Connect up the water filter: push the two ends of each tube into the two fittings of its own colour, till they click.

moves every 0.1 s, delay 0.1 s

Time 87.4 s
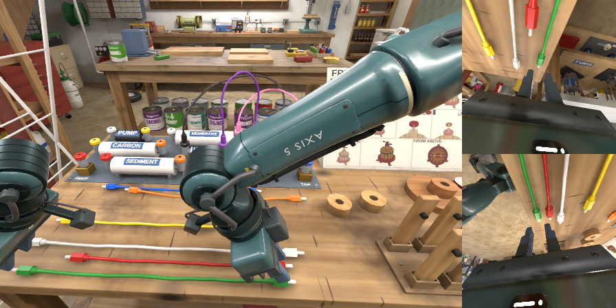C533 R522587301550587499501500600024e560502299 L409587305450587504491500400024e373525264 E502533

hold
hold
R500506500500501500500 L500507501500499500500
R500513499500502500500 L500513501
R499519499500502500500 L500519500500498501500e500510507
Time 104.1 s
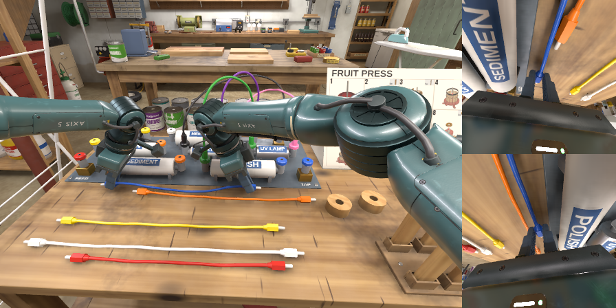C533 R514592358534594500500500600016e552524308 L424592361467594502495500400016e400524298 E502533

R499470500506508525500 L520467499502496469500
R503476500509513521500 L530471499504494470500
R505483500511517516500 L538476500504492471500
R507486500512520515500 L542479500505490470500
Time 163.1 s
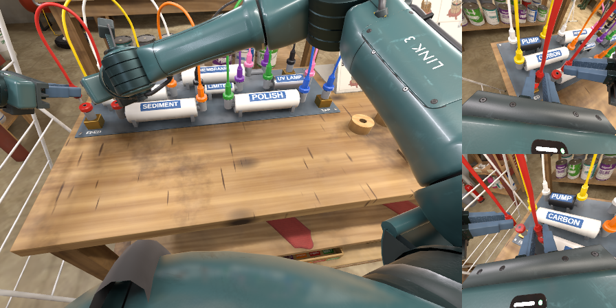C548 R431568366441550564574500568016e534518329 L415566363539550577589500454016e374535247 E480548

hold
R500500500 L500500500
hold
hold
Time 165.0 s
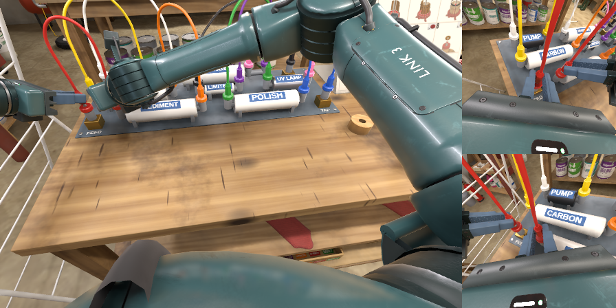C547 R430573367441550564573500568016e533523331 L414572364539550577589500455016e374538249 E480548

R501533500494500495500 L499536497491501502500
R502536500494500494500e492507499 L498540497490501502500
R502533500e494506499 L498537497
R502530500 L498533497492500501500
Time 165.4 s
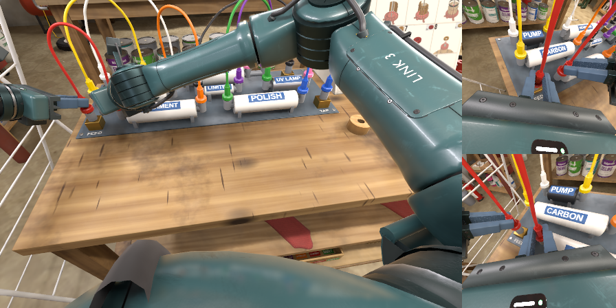C547 R429575368441550563573500568016e531524332 L413574365540550577589500454016e374540250 E480548

R501515500497500497500 L499516499496500501500
R501500500500500500500 L499499500500500500500
R501497500500500500500 L499495500
hold
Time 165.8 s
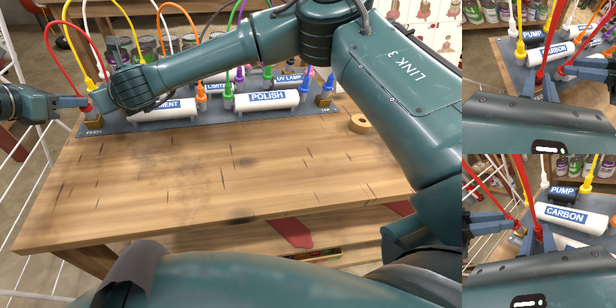C548 R430574367441550563573500568016e534523330 L414573363540550577589500454016e374539247 E480548

L499496500
R501499500 L499498500
hold
hold
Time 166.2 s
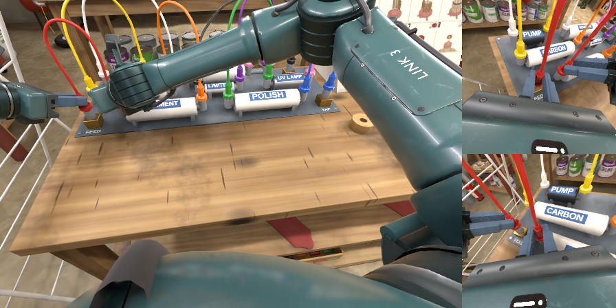C548 R430574367441550563573500568016e534523330 L414573363540550577589500454016e374539248 E480548

hold
R501500500500501500510 L499499500501500500510
R501500500500501500508 L499499500501500500508
R502499498 L499499498
R504498495e504495500 L498499494
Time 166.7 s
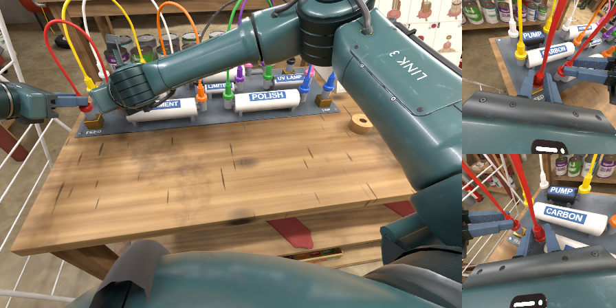C548 R430574367441550564574500568024e534523330 L414572363540549577589500454024e374539247 E480548

R510493488e509489500 L495492487
R517487480e515485500 L491486479
R522482472e521483500 L489484471
R524480467e522482499 L488485465
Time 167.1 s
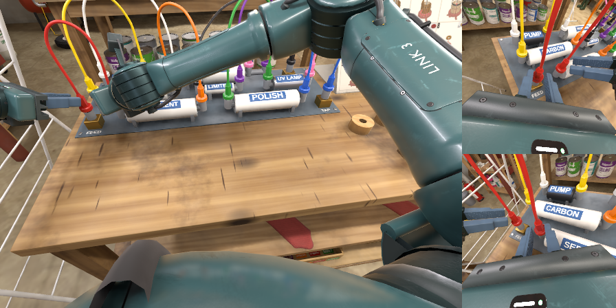C548 R435570361441550564574500568024e540518330 L411569357540550577589500454024e371537239 E480548

R523478464e520480497 L488491461499500500500
R521477465e516479495 L488497461
R516481472 L491500468
R510487480 L494500477
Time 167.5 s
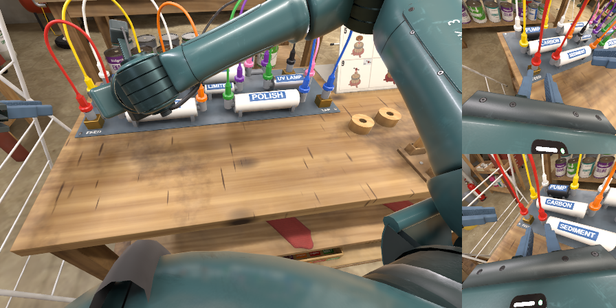C548 R445561346441550564573500568024e547510329 L406565341539550577589500455024e368536223 E480548

R505493489500500500500 L497501488
hold
hold
hold
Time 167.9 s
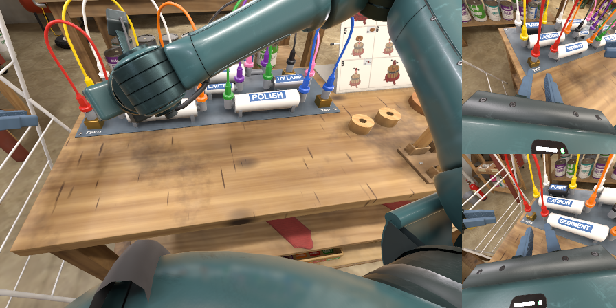C548 R447558342441550564574500568024e547509328 L405565337540550577589500454024e368537220 E480548

hold
hold
hold
hold
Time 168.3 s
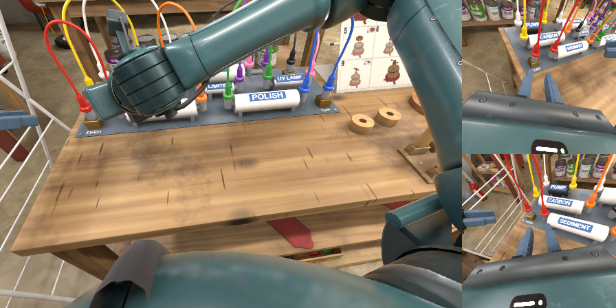C548 R447558342441550564574500568024e547509328 L405566337540550577589500454024e368537220 E480548

hold
hold
hold
hold
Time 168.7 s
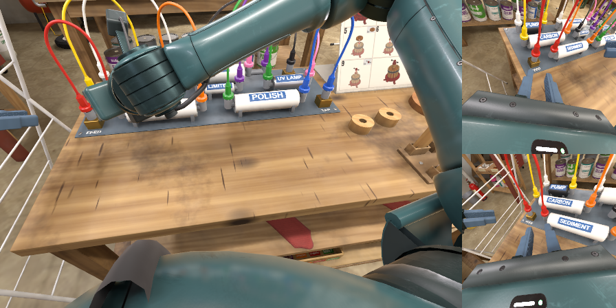C548 R447558342441550564574500568024e547509328 L405566337540550577589500454024e368537220 E480548

done
